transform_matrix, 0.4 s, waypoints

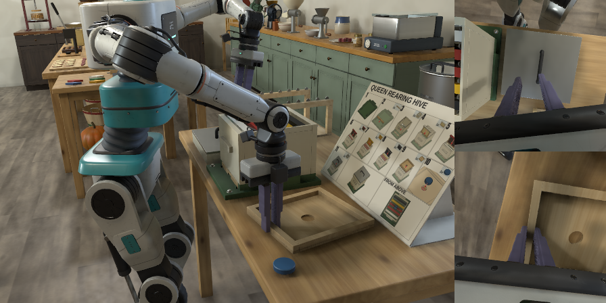R 423 -380 19, 0 0 -100, 86 51 0, 15. L 329 167 180, -18 -13 -98, -58 82 0, 38. Base. Camera 413 -1253 529, -9 93 -35, 100 8 -4
right matrix: -0.513 0.858 -0.003 0.423 0.858 0.513 -0.001 -0.380 0.001 -0.003 -1.000 0.019; gripper: 0.015
left matrix: -0.797 -0.578 -0.175 0.329 -0.563 0.816 -0.129 0.167 0.217 -0.004 -0.976 0.180; gripper: 0.038
base: 0.000 0.000 0.000

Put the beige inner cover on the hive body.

right matrix: -0.513 0.858 -0.003 0.424 0.858 0.513 -0.002 -0.380 0.000 -0.004 -1.000 0.019; gripper: 0.000
left matrix: -0.907 -0.342 -0.244 0.286 -0.330 0.940 -0.092 0.205 0.261 -0.003 -0.965 0.148
